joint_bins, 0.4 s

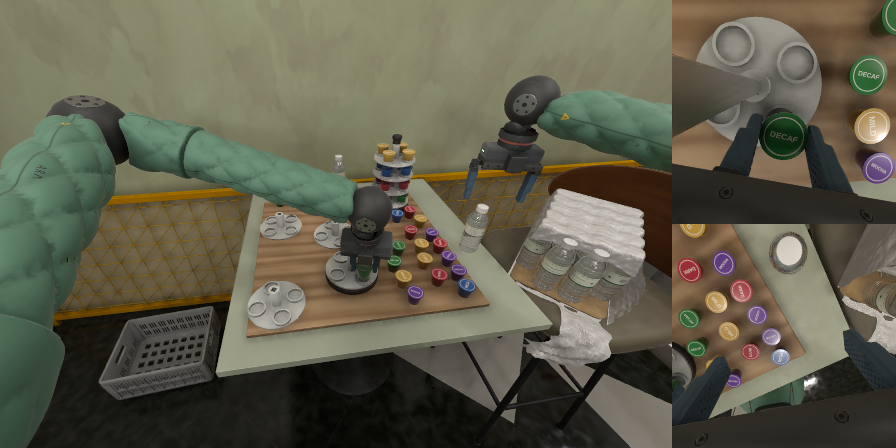R joints 97 54 -86 106 -84 98 -127, 754 -286 242, 0 0 -100, 0 -100 0, 110. L joints 101 31 -108 124 76 -75 95, 633 7 85, 24 0 -97, 0 -100 0, 41. Torso joints 542. Base. Camera 149 10 566, 80 11 -59, 14 -99 0

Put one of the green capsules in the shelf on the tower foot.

128 128 128 128 128 128 128 255 125 128 126 127 123 129 129 87 128 128 128 128
